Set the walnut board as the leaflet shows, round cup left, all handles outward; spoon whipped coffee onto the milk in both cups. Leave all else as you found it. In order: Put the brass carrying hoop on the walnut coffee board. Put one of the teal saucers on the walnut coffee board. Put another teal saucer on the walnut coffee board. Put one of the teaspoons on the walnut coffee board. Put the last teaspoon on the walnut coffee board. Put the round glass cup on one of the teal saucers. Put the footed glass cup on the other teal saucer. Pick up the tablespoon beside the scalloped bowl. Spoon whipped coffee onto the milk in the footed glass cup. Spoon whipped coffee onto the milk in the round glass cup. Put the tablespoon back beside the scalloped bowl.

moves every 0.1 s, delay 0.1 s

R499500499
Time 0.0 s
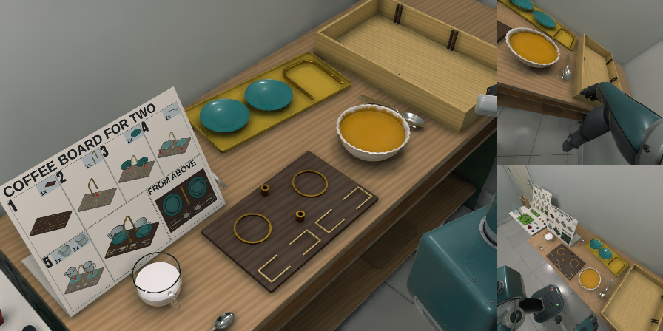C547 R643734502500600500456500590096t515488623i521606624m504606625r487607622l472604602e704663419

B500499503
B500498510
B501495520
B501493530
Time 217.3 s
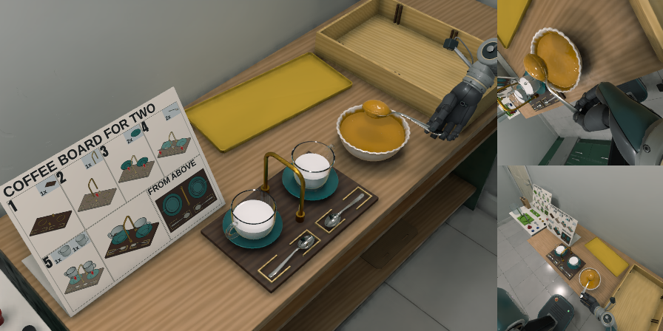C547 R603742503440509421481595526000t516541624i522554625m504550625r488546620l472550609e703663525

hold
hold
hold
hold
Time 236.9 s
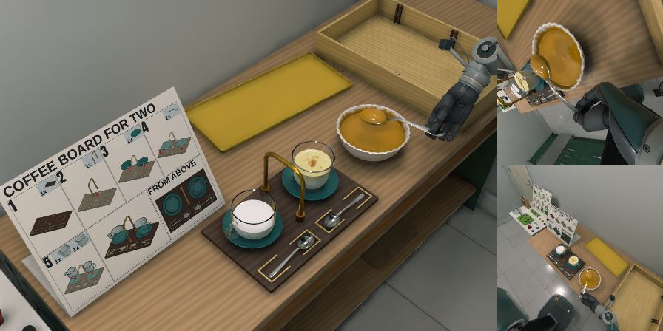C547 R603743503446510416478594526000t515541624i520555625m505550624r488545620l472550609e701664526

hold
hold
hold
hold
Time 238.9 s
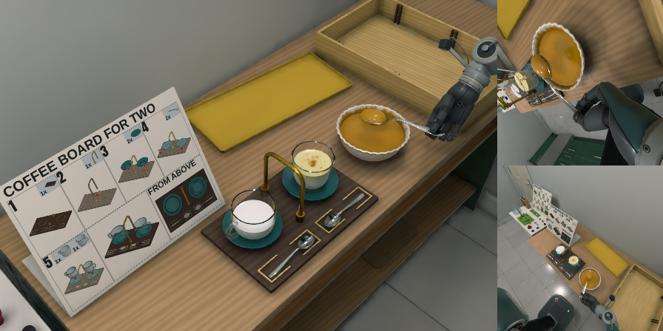C547 R603743503446510416478594526000t516541624i520555625m505550624r488545620l472550609e701664526

hold
hold
hold
hold
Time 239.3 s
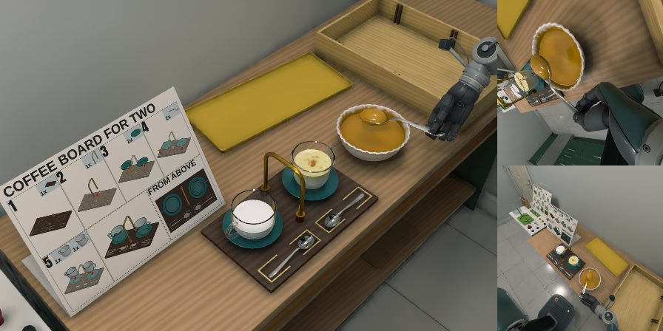C547 R603743503446510416478594526000t516541624i520555625m505550624r488545620l472550609e701664526

hold
hold
hold
hold
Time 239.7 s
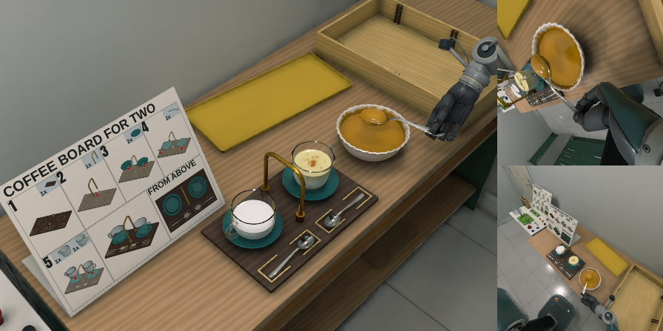C547 R603743503446510416478594526000t516541624i520555625m505550624r488545620l472550609e701664526

hold
hold
hold
hold
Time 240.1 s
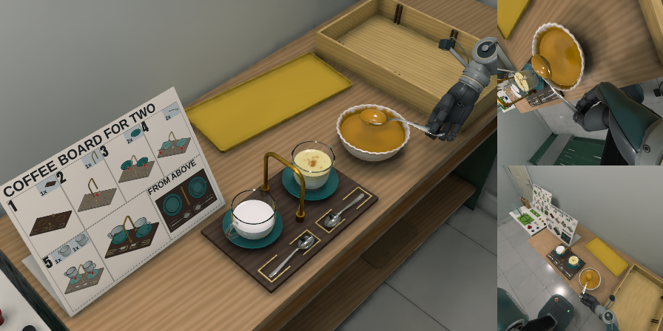C547 R603743503446510416478594526000t516541624i520555625m505550624r488545620l472550609e701664526

hold
hold
Rt497520491i500485494
hold
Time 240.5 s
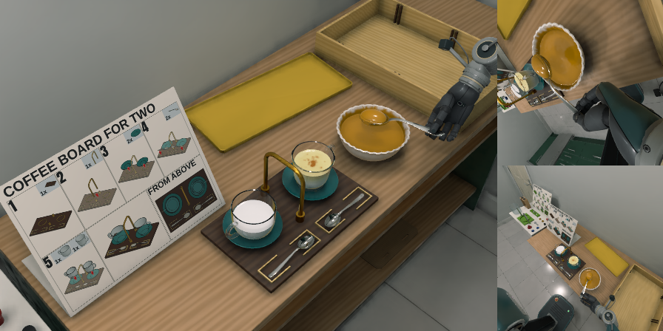C547 R603743503446510416478594526000t516541624i520555625m505550624r488545620l472550609e701664526

hold
Ri498487494
Ri497489495
hold
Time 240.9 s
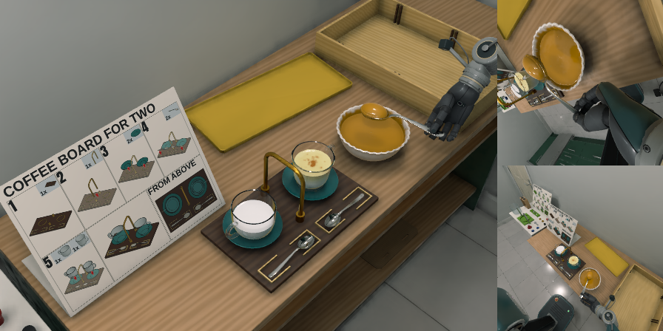C547 R603743503446510416478594526000t516541624i523554625m505551625r488546620l472550609e701664526

Ri498487494
Ri499485493
hold
hold
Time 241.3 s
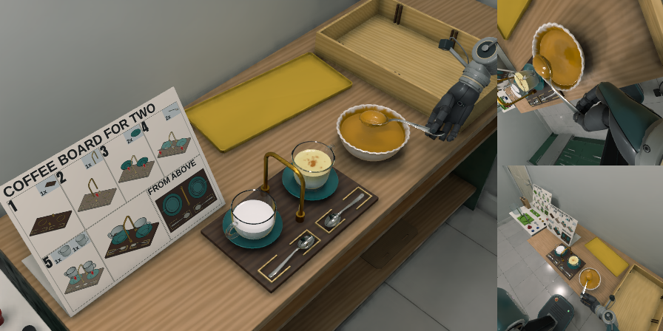C547 R603743503446510416478594526000t515541624i520555625m505550624r488545620l472550609e701664526

Ri501484493
hold
hold
Ri499486494
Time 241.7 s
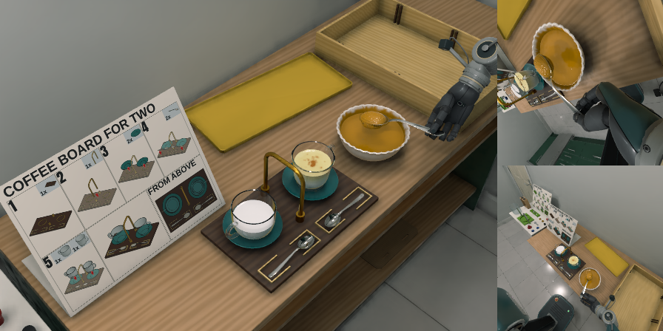C547 R603743503446510416478594526000t515541624i521555625m505550624r488545620l472550609e701664526

hold
hold
R500495498503500503500
R498491497504500506500
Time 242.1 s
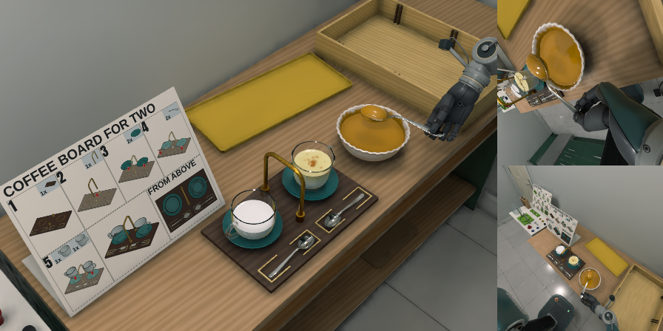C547 R603743503446510416478594526000t515541624i522555625m505551625r488545620l472550609e701664526

R489485487504500507500
R479481477503500505500
R471478470
R468478468
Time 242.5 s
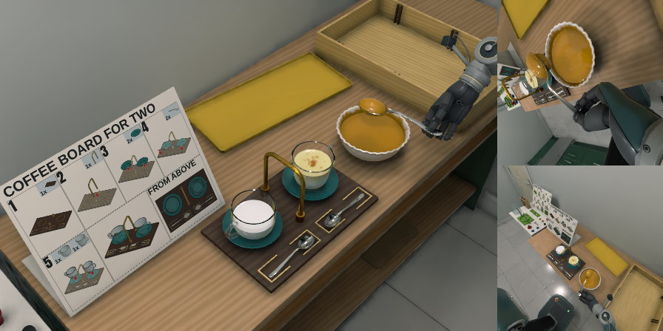C547 R599737498446510417471591530000t515541624i522554625m505551625r488545620l472550609e701664525

R467479466
R466479466e471500516
R466479466500501499500e466498517
R466479466e461496517
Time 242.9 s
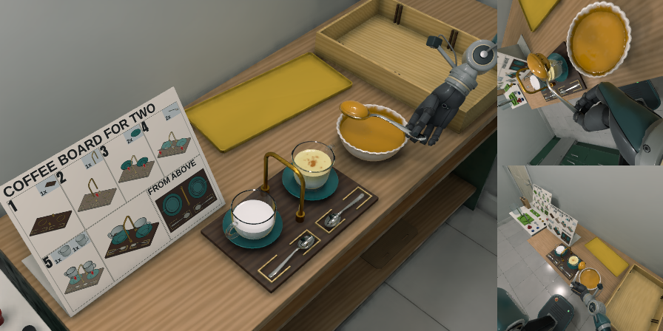C547 R585729485446510417470590530000t515541624i522555625m505551625r488545620l472550609e692665531

R467481465
R466481466500502500500
R465481466
R465482465500502500500t498519491
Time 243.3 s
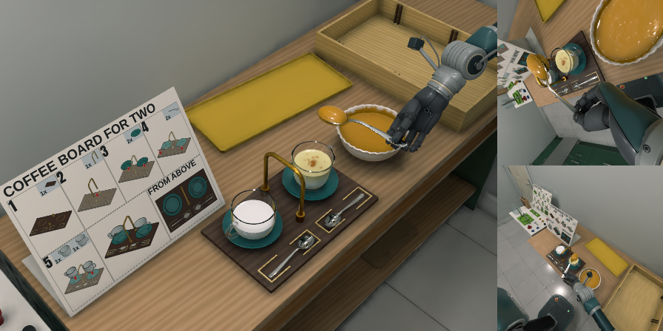C547 R571720472445510417471591530000t515541624i522555625m505551625r488545620l472550609e674664538

R465484465500503500500
R465486465500503500500
R464490465500504500500
R463494465499504499500e445519491
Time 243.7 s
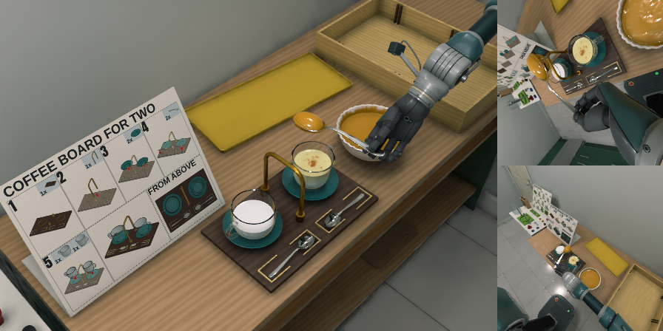C547 R556714458443510418472591531000t516541623i522554625m505551625r488545620l472550609e653671539

R463500465499505499500e446522486
R464506465499505499500e449525481
R467517467499506499500e456532477
R470525470499507499500e462533474
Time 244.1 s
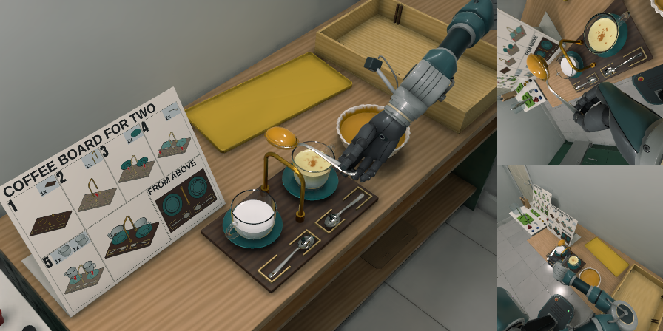C547 R541714444439510422475592531000t516541623i522554625m505551625r488545620l472550609e630680534

R473532473499507499500e471537472
R477535476499507498500e478536472
R482532482497506495500
R486523488494505493500
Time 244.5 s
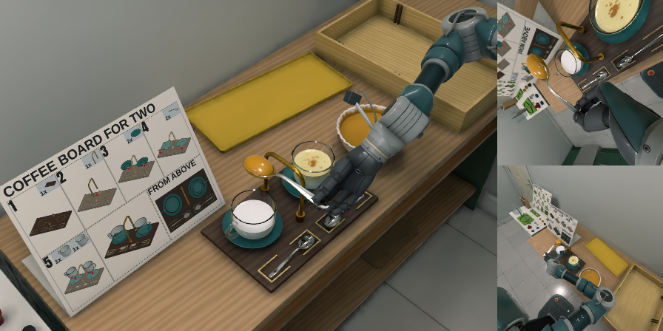C547 R530723434433510427479593531000t516541623i522554625m505551625r488545620l472550609e616694523

R490506496490503490500t499519492
R494493501488501487500
R496486504487500486500
R496485504487499486500
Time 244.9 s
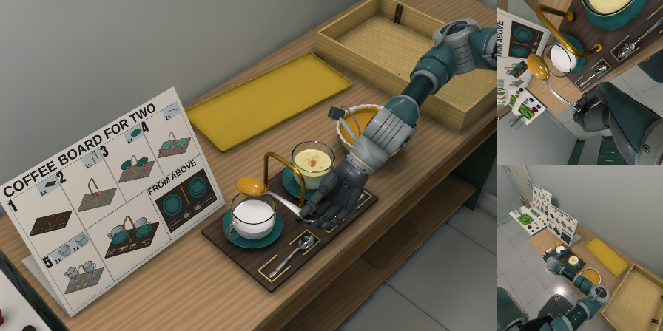C547 R524729431430510429495598520000t516541623i522554625m505551625r488545620l472550609e612696520

R495485503487499486500
R494486504487499486500
R493487505487499486500
R491488507487500486500
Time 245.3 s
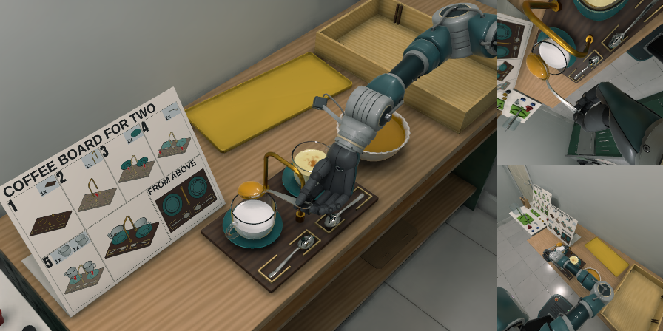C547 R522724433432511427515599501000t516541624i522554625m505551625r488545620l472550609e610688522

R490489508486500486500
R490489508486500486500
R490489508486499486500
R490490509486499486500
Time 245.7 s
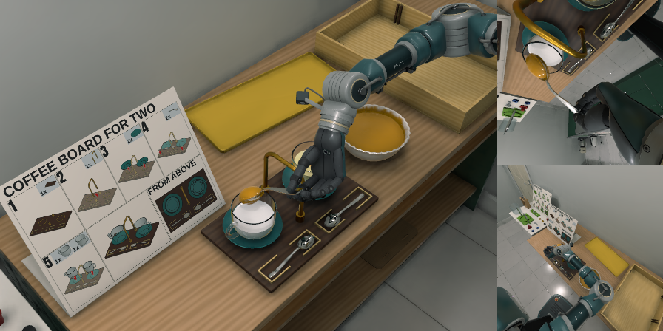C547 R518719437434510426534592481000t516541624i522554625m505551625r488545620l472550609e609688522

R488491510487500486500
R486491511487500486500
R486491512487500486500
R486492512486500486500
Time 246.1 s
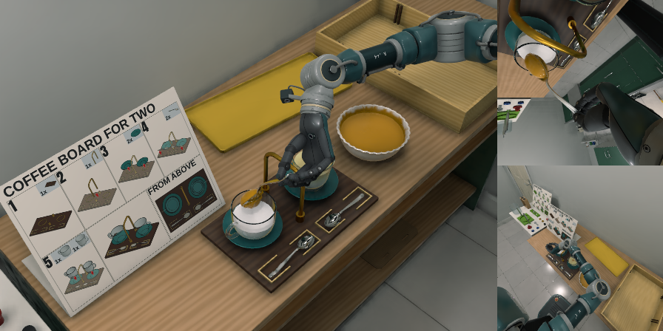C547 R513715442436508424552578465000t516541624i522554625m505551625r488545620l472550609e606690518

R485493513487500486500
R485495513487500486500m500492495
R484495514487500487500
R484497514487501487500
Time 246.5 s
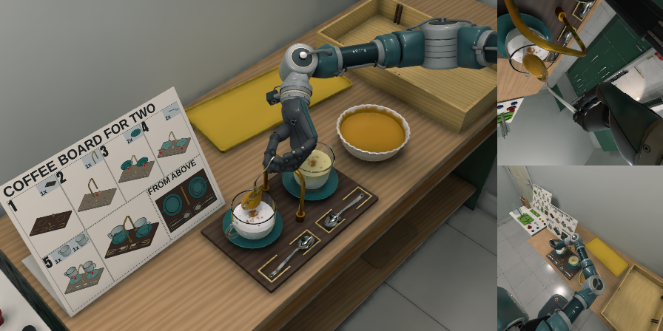C547 R507712448438506422566558452000t516541624i522554625m505551625r488546620l472550609e601691513

R485497512488501488500
R488498510490500489500
R491498507493500492500
R494499504495500495500
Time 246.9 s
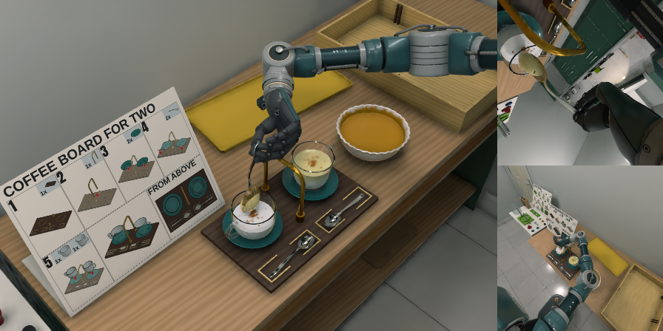C547 R500711454438503422574536443000t516541624i522554625m505551624r488546620l472550609e593691506

R498499501
R500499500499500499500
R501499499
hold
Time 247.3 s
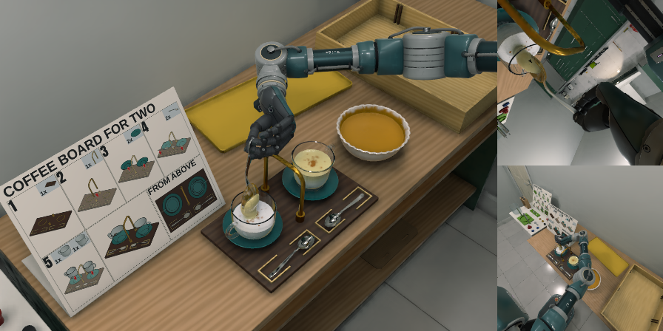C547 R499710455438503421576529442000t516541624i522554625m505551624r488546620l472550609e590690503

hold
hold
hold
Rt499519492m500493496r501498499
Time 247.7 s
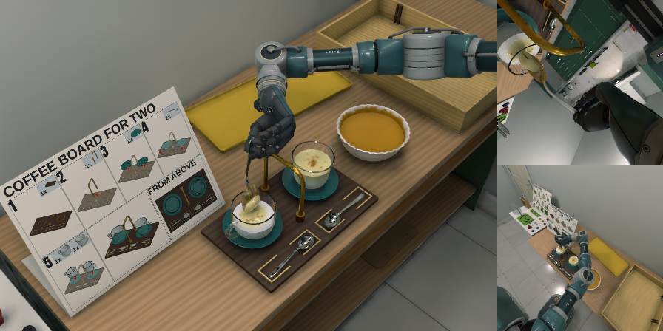C547 R499710455438503421576529442000t516541624i522554625m505551624r488546620l472550609e590690502

hold
hold
hold
hold
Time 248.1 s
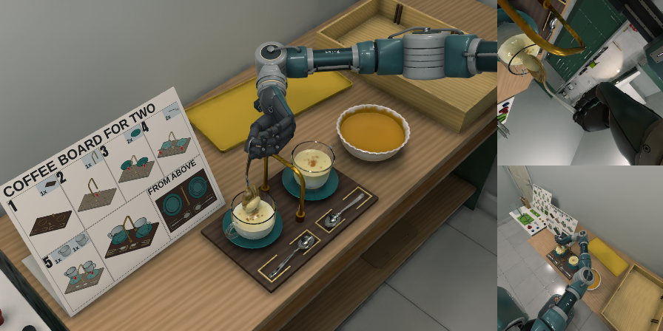C547 R499710455438503421576529442000t516541624i522554625m505551624r488546620l472550609e590690502

hold
hold
hold
hold
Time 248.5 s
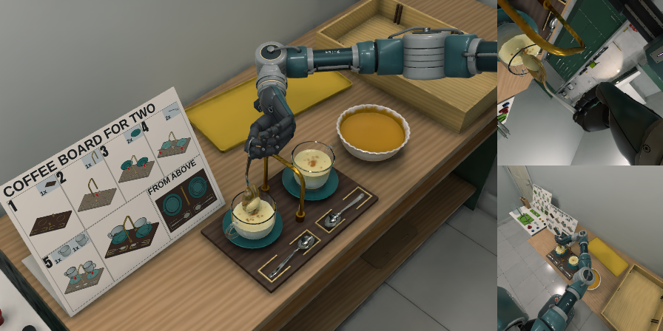C547 R499710455438503421576529442000t516541624i522554625m505551624r489546620l472550609e590690502

hold
hold
hold
hold
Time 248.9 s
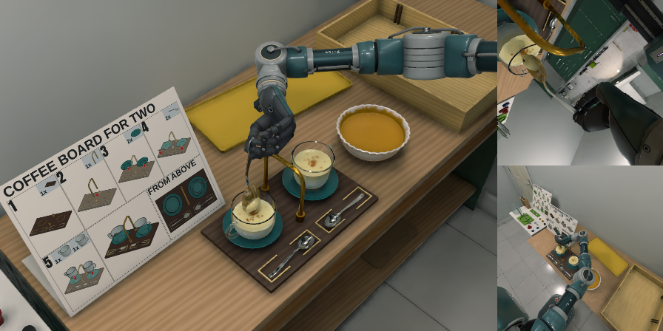C547 R499710455438503421576529442000t516541624i522554625m505551624r489546620l472550609e590690502

hold
hold
hold
R500466499
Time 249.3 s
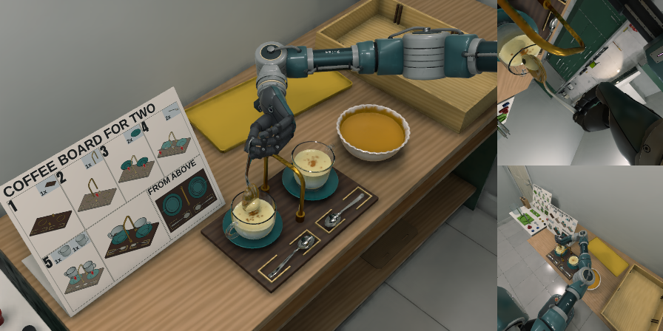C547 R499710455438503421576529442000t516541624i522554625m505551624r489546620l472550609e590690502

R501443499
R501479499501500500500
R502534498
R500515498
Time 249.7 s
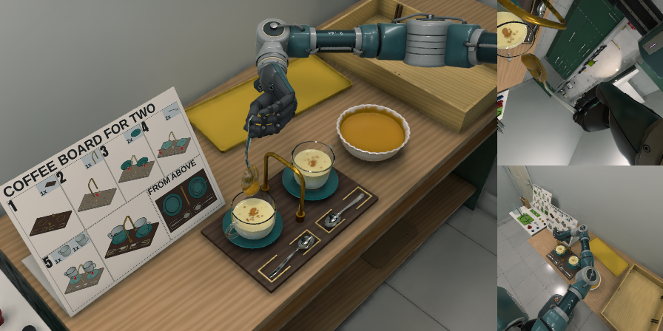C547 R499698456438503421576530442000t516540624i522554625m505551624r489546620l472550609e591685506

R500467498
R501486498
R502539498
R501549498
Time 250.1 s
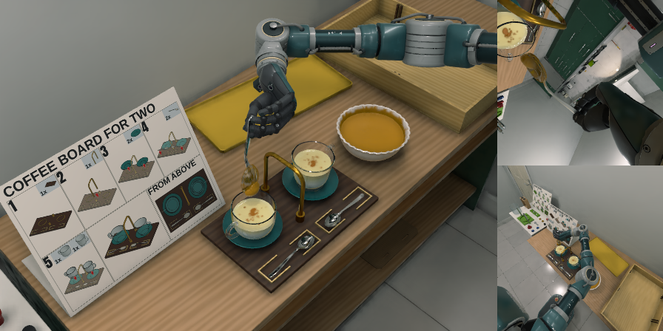C547 R499698455438503421576530442000t516540624i522553625m505551624r489546620l472550609e591685506

R500521498
hold
hold
hold
